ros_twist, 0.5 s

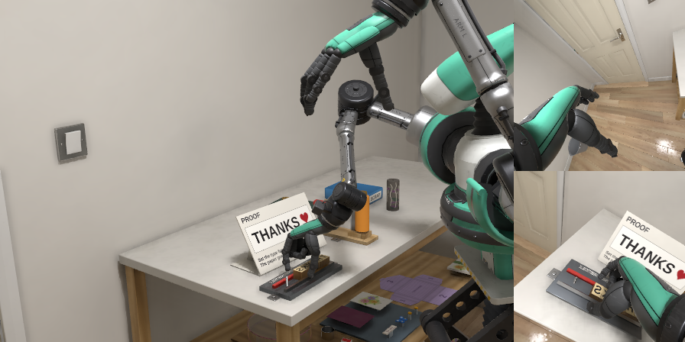R 449 -114 38, 15 19 -97, 81 -59 1, 33, tips 15 13 125, 15 80 125, 7 44 74, -10 39 65, -22 39 59. L 379 356 510, 1 0 -100, -100 0 -1, 96, tips 15 12 123, 21 -106 124, 4 -106 125, -13 -107 122, -28 -104 102. Base. Camera 479 1275 652, 4 -97 -25, -100 -3 -4

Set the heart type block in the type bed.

right_twist: {linear: {x: -0.010, y: -0.034, z: 0.168}, angular: {x: -0.12, y: 0.09, z: -0.01}}
right_gripper: {position: 0.033}
right_thumb: {thumb_x: 0.000, thumb_y: 0.000, thumb_z: 0.000}
right_index: {index_x: 0.000, index_y: 0.000, index_z: 0.000}
right_middle: {middle_x: 0.000, middle_y: 0.000, middle_z: 0.000}
right_ring: {ring_x: 0.000, ring_y: 0.001, ring_z: 0.002}
right_little: {little_x: 0.000, little_y: 0.000, little_z: 0.000}
left_twist: {linear: {x: 0.000, y: 0.000, z: 0.000}, angular: {x: 0.00, y: 0.00, z: 0.00}}
left_gripper: {position: 0.096}
left_thumb: {thumb_x: 0.000, thumb_y: 0.000, thumb_z: 0.000}
left_index: {index_x: 0.000, index_y: 0.000, index_z: 0.000}
left_middle: {middle_x: 0.000, middle_y: 0.000, middle_z: 0.000}
left_ring: {ring_x: 0.000, ring_y: 0.000, ring_z: 0.000}
left_little: {little_x: 0.000, little_y: 0.000, little_z: 0.000}
cmd_vel: {linear: {x: 0.000, y: 0.000}, angular: {z: 0.000}}
